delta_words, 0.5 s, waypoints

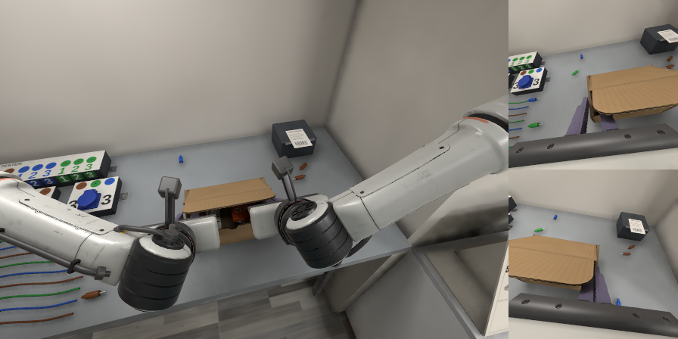R 37 436 314, -15 71 69, 97 -1 22, 2. L -143 436 274, -15 71 69, 98 1 20, 22. Base. Camera 544, 0 72 70, 100 0 0

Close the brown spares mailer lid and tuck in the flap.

R up 1 tipaway 0 close 1 L left 19 up 27 near 27 tipnear 6 tipright 1 B500500500
